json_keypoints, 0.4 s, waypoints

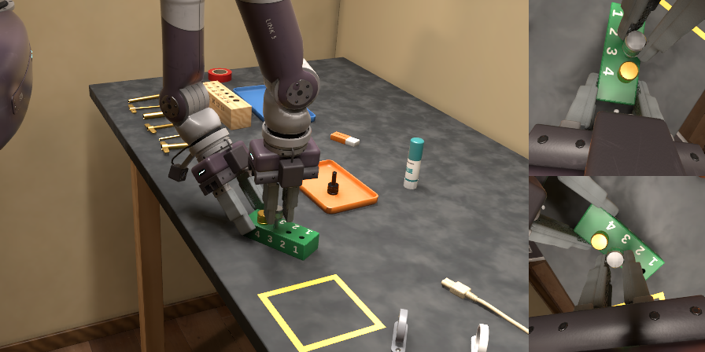R 493 -12 63, 1 12 -99, 100 3 1, 19. L 469 37 25, 43 -50 -75, -75 -66 0, 44. Camera 235 -860 583, 23 86 -46, 97 -24 4
{"right": {"points": [492.2, -26.5, 182.6, 473.7, -12.5, 63.3, 512.2, -11.5, 63.6]}, "left": {"points": [416.4, 97.1, 114.9, 444.3, 15.6, 25.4, 492.9, 57.8, 25.2]}}

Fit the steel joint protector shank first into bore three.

{"right": {"points": [492.2, -26.7, 172.6, 482.2, -12.3, 53.4, 503.6, -11.6, 53.6]}, "left": {"points": [416.4, 96.9, 114.9, 448.8, 19.1, 25.3, 489.5, 55.2, 25.2]}}
